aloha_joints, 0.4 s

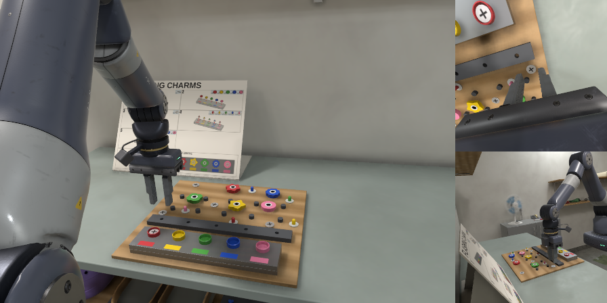R joints -15 48 79 0 53 14, 547 127 49, 0 0 -100, 0 100 0, 29. Torso joints 498. Base. Camera -50 -216 417, 90 26 -36, 26 -96 -5
[-0.253, 0.841, 1.375, 0.000, 0.923, 0.251, 0.26, 0.498, 0.000, 0.000, 0.000]

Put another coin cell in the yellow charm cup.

[-0.254, 0.885, 1.383, 0.000, 0.869, 0.251, 0.26, 0.498, 0.000, 0.000, 0.000]
